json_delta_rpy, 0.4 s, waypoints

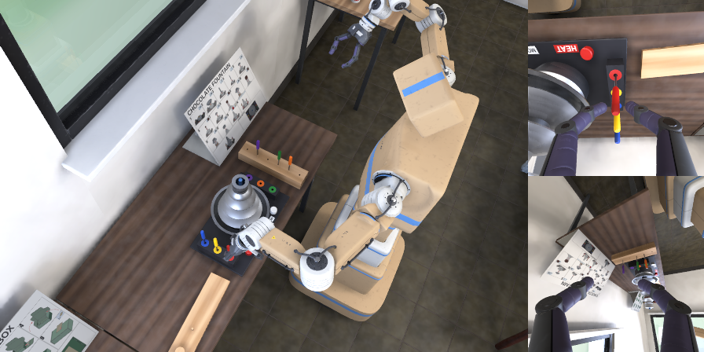R 400 -300 376, 32 55 -77, -86 50 0, 65, tips 0 -41 146, 0 40 147. L 411 516 158, 37 -2 -93, 1 100 -1, 26, tips 0 22 146, 0 -21 146. Base. Camera 104 993 1647, 20 -46 -87, -88 -48 5

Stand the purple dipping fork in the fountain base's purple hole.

{"right": {"position": {"x": -0.3, "y": 0.2, "z": 0.2}, "rotation": {"roll": 0.1, "pitch": 0.0, "yaw": 0.0}, "thumb": {"thumb_x": 0.0, "thumb_y": -0.2, "thumb_z": 0.0}, "index": {"index_x": 0.0, "index_y": 0.4, "index_z": 0.0}}, "left": {"position": {"x": -15.8, "y": -28.2, "z": 59.4}, "rotation": {"roll": 0.4, "pitch": -0.1, "yaw": -2.8}, "grip": 0.31, "thumb": {"thumb_x": 0.0, "thumb_y": 6.2, "thumb_z": -0.1}, "index": {"index_x": 0.0, "index_y": -6.6, "index_z": 0.0}}, "base": {"forward": 0.0, "left": -0.1, "turn_left": 0.0}}
